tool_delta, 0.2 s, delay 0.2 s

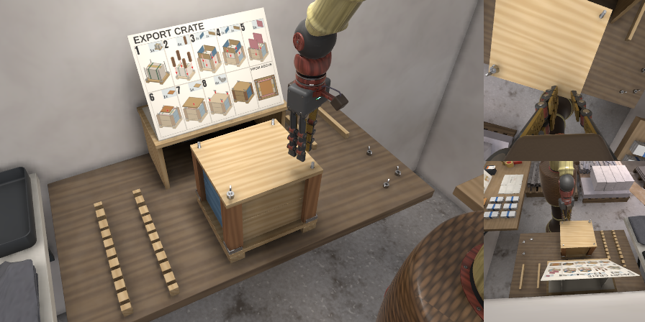R 132 612 728, -1 100 -1, 70 1 71, 28. Base. Camera 917, -2 67 74, 100 3 0

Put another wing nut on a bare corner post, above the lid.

R462625525499500425500 B500500500
